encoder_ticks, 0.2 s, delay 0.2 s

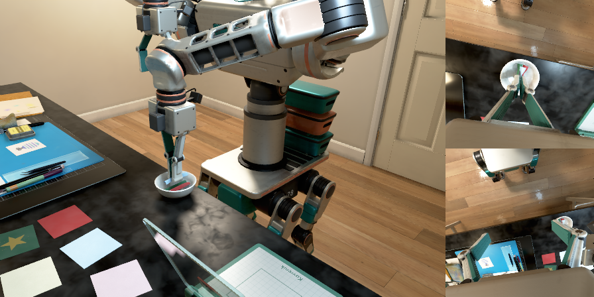R joints 139 10 -96 97 -94 106 -129, 495 7 979, 0 0 -100, 0 100 0, 144. L joints -49 147 60 100 130 -83 83, 608 206 805, 0 0 -100, 0 100 0, 2. Torso joints 153. Camera 1064 839 1244, -63 -65 -43, -72 69 1
3628,2167,961,3147,981,3249,575,144,1496,3718,2728,3188,3532,1101,2993,2,153

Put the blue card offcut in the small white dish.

3625,2167,959,3146,980,3248,575,144,1470,3717,2736,3185,3512,1104,2997,15,154
